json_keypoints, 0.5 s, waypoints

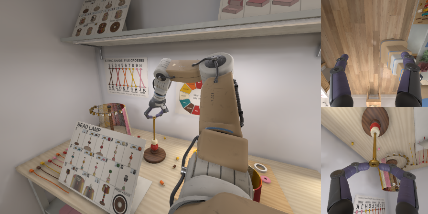R 335 -688 259, 33 -26 -91, 62 78 0, 19, tips 0 -19 130, 0 17 131. L 435 362 254, 0 0 -100, 0 -100 0, 126, tips 0 75 146, 0 -74 147. Base. Head -69 19. Camera 60 -88 550, 34 -88 -33, -93 -36 0
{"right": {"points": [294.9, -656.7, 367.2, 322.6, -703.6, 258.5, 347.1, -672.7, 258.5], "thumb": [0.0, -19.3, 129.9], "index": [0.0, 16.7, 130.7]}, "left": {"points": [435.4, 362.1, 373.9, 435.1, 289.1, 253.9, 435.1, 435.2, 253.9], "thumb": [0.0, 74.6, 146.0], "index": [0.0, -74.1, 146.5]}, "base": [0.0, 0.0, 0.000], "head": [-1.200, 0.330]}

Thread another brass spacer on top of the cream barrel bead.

{"right": {"points": [294.8, -656.4, 361.8, 327.0, -697.4, 253.0, 342.1, -678.2, 253.0], "thumb": [0.0, -16.2, 128.2], "index": [0.0, 11.6, 128.6]}, "left": {"points": [435.2, 362.1, 373.9, 435.0, 289.1, 253.9, 435.0, 435.2, 254.0]}, "base": [0.2, -0.1, 0.000], "head": [-1.200, 0.333]}
